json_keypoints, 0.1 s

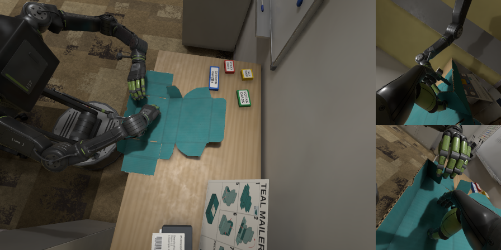R 565 -19 817, 2 1 -100, 6 100 1, 70, tips 15 3 124, 21 88 125, 4 88 125, -12 90 122, -27 88 109. L 503 67 876, 36 -57 -74, 3 80 -60, 56, tips 14 -11 124, 21 -82 126, 4 -82 125, -13 -82 121, -27 -85 109. Base. Camera 792 -352 1689, -5 37 -93, 97 22 4
{"right": {"points": [562.7, -20.5, 936.6, 562.2, -64.1, 816.1, 567.2, 25.8, 817.2], "thumb": [15.1, 2.9, 123.8], "index": [20.8, 87.6, 125.4], "middle": [3.7, 88.3, 125.0], "ring": [-12.4, 89.6, 121.7], "little": [-26.8, 88.3, 109.4]}, "left": {"points": [460.0, 135.8, 965.0, 504.2, 97.8, 853.4, 501.6, 37.0, 899.0], "thumb": [14.2, -10.7, 124.4], "index": [21.1, -81.7, 125.7], "middle": [3.9, -82.0, 125.1], "ring": [-12.6, -82.1, 121.3], "little": [-27.4, -84.6, 109.4]}, "base": [0.0, 0.0, 0.000]}

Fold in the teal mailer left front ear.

{"right": {"points": [562.5, -22.2, 918.4, 560.8, -66.0, 798.3, 565.9, 22.5, 798.6], "thumb": [15.0, 5.8, 124.4], "index": [20.8, 88.3, 125.8], "middle": [3.7, 89.3, 125.6], "ring": [-12.4, 89.4, 121.8], "little": [-27.4, 91.3, 108.1]}, "left": {"points": [457.0, 121.5, 964.3, 500.2, 83.9, 852.3, 498.5, 23.6, 897.2], "thumb": [14.4, -11.3, 124.5], "middle": [3.9, -82.1, 125.2], "little": [-27.1, -83.9, 109.3]}, "base": [0.1, -0.1, 0.000]}
